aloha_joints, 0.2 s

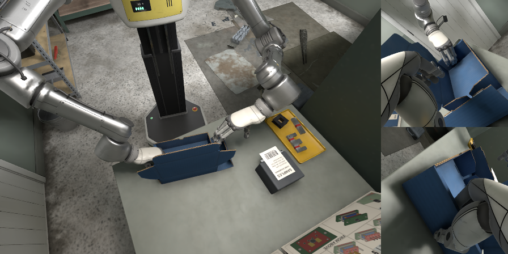R joints 79 44 -113 94 131 -7 -87, 622 -113 27, 37 8 -93, -23 97 0, 3, tips 17 40 134, 21 61 135, 6 58 135, -12 55 131. L joints 26 38 -20 106 80 -73 -53, 605 176 142, 18 -20 -96, -3 98 -21, 104, tips 9 12 132, 25 -114 134, 6 -112 136, -11 -113 131. Torso joints 879. Base. Camera 896 -21 766, -51 9 -86, 22 97 -3
[0.450, 0.662, -0.349, 1.851, 1.398, -1.276, -0.927, 1.00, 0.009, 0.012, 0.132, 0.025, -0.114, 0.134, 0.006, -0.112, 0.136, -0.011, -0.113, 0.131, 1.374, 0.761, -1.977, 1.638, 2.281, -0.121, -1.517, 0.03, 0.017, 0.040, 0.134, 0.021, 0.061, 0.135, 0.006, 0.058, 0.135, -0.012, 0.055, 0.131, 0.879, 0.000, 0.000, 0.000]

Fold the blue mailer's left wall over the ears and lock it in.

[0.428, 0.630, -0.359, 1.818, 1.393, -1.236, -0.991, 1.00, 0.009, 0.009, 0.133, 0.025, -0.112, 0.135, 0.006, -0.111, 0.135, -0.011, -0.111, 0.131, 1.371, 0.761, -1.974, 1.637, 2.281, -0.121, -1.518, 0.00, 0.018, 0.072, 0.119, 0.021, 0.041, 0.127, 0.006, 0.049, 0.130, -0.011, 0.050, 0.129, 0.879, 0.000, 0.000, 0.000]
